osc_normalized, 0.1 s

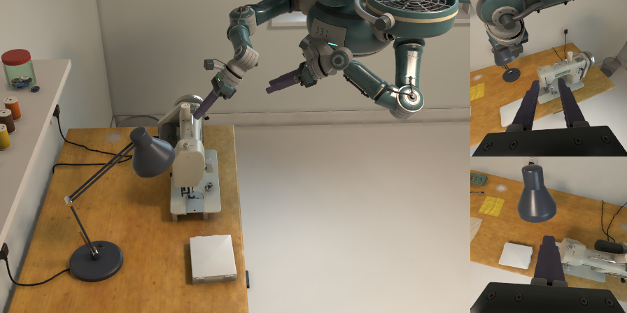R 535 -169 447, 53 -37 -77, -57 -82 0, 0. L 335 -49 507, 40 -76 -52, -89 -46 0, 34. Camera 1572 931 1396, -60 -54 -59, -68 74 0

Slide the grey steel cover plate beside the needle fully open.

[0.000, -0.001, -0.057, 0.000, 0.000, 0.000, 1.00, 0.000, -0.001, -0.056, 0.000, 0.000, 0.000, 0.14]
